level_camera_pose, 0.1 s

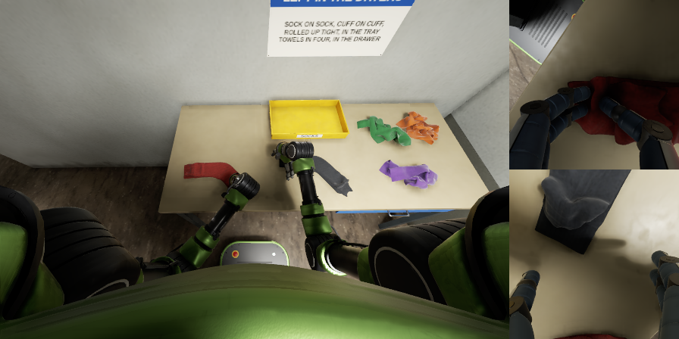R 131 796 428, 0 100 0, 51 0 -86, 126, tips 0 -75 145, 12 74 147, -12 74 147. L -65 835 293, 3 100 -4, -59 4 80, 11, tips 0 15 145, 12 -13 146, -12 -14 146. Base. Head 0 63. Camera 1674, 0 89 45, 100 0 0
R533699357500600500551500414126t500500500i500500500m500500500 L484709323503600496441504580011t500500500i500500500m500500500 B500500500 E500500

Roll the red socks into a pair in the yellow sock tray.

L483709324503600496441504580005t500497501i500505500m500504500
